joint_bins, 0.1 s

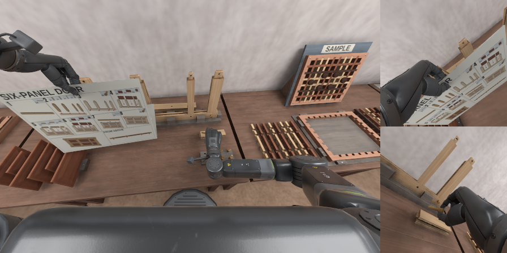R joints 37 34 -94 110 -44 -86 100, 427 -99 90, 67 -8 -73, 74 0 68, 3, tips 15 34 124, 16 59 125, 7 45 63, -10 43 56, -22 42 51. L joints 80 83 -52 121 80 -85 37, 394 371 411, 0 0 -100, -100 -2 0, 0, tips 16 -40 125, 23 -54 125, 6 -51 125, -13 -49 121, -28 -51 109. Torso joints 394. Base. Head 0 55. Camera 63 1 677, 57 0 -82, 0 -100 0

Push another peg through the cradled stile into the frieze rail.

125 123 135 125 132 124 135 0 128 128 128 128 128 128 128 128 128 128 128 128 128 128 128 128 128 128 128 128 128 128 0 128 128 128 128 128 128 128 128 128 128 128 128 128 128 128 128 128 128 128 128 128
